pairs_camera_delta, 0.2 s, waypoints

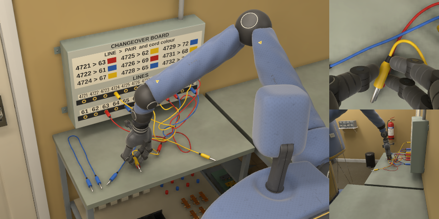R -116 197 1864, -13 70 70, 79 -36 51, 10, tips 0 -18 176, 15 17 177, -15 11 178. Base. Camera 1312, 3 -80 -60

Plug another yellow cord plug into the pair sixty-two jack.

position x=+0 y=+0 z=+0 rotation rx=+0.0 ry=+0.1 rz=+0.1 grip=+3 thumb thumb_x=+0 thumb_y=-1 thumb_z=+0 index index_x=+0 index_y=+1 index_z=+0 middle middle_x=+0 middle_y=+1 middle_z=+0 | base forward=+0 left=+0 turn_left=+0.0
